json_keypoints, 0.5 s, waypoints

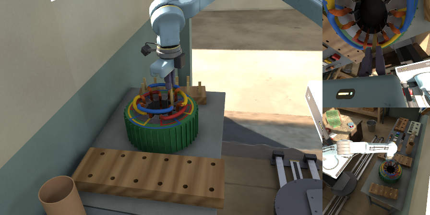R 637 189 193, 0 0 -100, -26 -97 0, 10. Base. Camera 471 864 561, 24 -80 -55, -97 -24 -8
{"arm": {"points": [636.8, 189.3, 313.4, 641.1, 203.3, 193.4, 633.5, 174.7, 193.5]}, "base": [0.0, 0.0, 0.000]}

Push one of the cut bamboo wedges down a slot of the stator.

{"arm": {"points": [627.3, 191.5, 308.0, 631.1, 202.3, 188.2, 625.9, 182.9, 187.9]}, "base": [0.0, 0.1, 0.000]}
